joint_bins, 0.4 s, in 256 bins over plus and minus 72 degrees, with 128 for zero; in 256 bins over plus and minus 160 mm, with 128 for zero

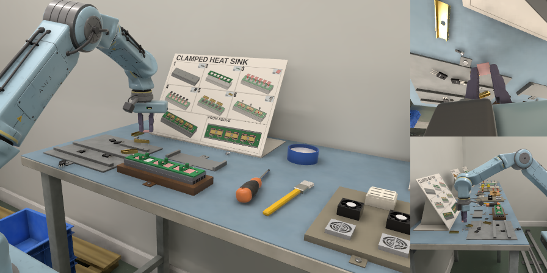R joints -4 41 13 76 -31 75 -33, 650 114 40, 1 0 -100, 50 -86 1, 19. Torso joints 356. Base. Camera -156 -639 335, 81 52 -28, 54 -84 2

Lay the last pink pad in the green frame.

137 111 126 155 137 115 139 55 128 128 128 128
